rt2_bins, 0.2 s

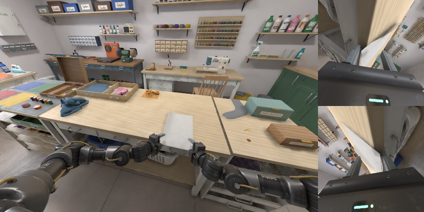R 568 -71 878, 80 38 -47, -50 0 -86, 58. L 569 99 878, 80 -38 -46, 50 0 87, 60. Base. Camera 136 20 1450, 80 19 -57, 23 -97 0

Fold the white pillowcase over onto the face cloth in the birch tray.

0 128 128 132 128 126 128 119 129 128 132 128 128 128 116 128 128 128
